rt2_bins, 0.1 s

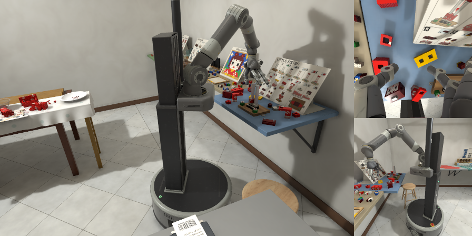R 426 428 878, 5 -12 -99, 56 -82 13, 74, tips 0 -50 176, 30 125 157, 0 48 178, -30 124 157. Base. Camera 209 -1232 1427, -19 87 -45, 98 18 -7

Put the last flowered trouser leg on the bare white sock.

0 129 147 124 133 129 103 129 128 128 128 128 128 128 128 128 128 128 128 128 128 128 128
